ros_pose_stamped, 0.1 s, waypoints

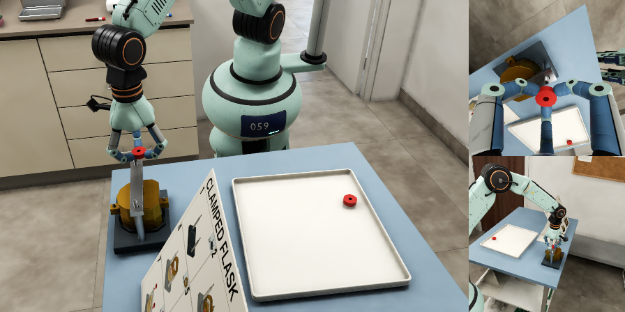R 377 -373 143, 0 1 -100, -51 86 1, 25, tips 0 -21 132, 18 9 131, -18 10 131. Base. Camera 1155 -324 693, -79 17 -59, 21 98 -1
pose: {position: {x: 0.3766, y: -0.3733, z: 0.1425}, orientation: {x: 0.265, y: -0.964, z: -0.005, w: 0.001}}
gripper: {position: 0.0251}
thumb: {thumb_x: 0.0000, thumb_y: -0.0209, thumb_z: 0.1317}
index: {index_x: 0.0175, index_y: 0.0095, index_z: 0.1311}
middle: {middle_x: -0.0184, middle_y: 0.0097, middle_z: 0.1314}
base: {forward: 0.0000, left: 0.0000, turn_left: 0.000}

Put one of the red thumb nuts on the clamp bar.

pose: {position: {x: 0.3733, y: -0.3798, z: 0.1425}, orientation: {x: 0.268, y: -0.963, z: 0.003, w: 0.011}}
gripper: {position: 0.0105}
thumb: {thumb_x: 0.0000, thumb_y: -0.0151, thumb_z: 0.1283}
index: {index_x: 0.0087, index_y: 0.0052, index_z: 0.1263}
middle: {middle_x: -0.0091, middle_y: 0.0043, middle_z: 0.1262}
base: {forward: 0.0002, left: 0.0000, turn_left: 0.000}
